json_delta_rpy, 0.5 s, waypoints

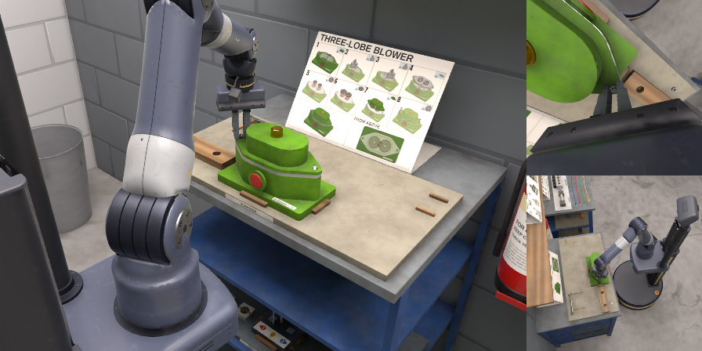R 471 242 127, 0 1 -100, -84 54 0, 12. Base. Camera -256 -579 685, 59 61 -53, 72 -70 0

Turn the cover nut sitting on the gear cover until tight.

{"arm": {"position": {"x": -0.4, "y": 0.1, "z": -0.6}, "rotation": {"roll": -0.1, "pitch": 0.8, "yaw": -63.6}, "grip": 0.00}, "base": {"forward": 0.0, "left": -0.1, "turn_left": 0.0}}
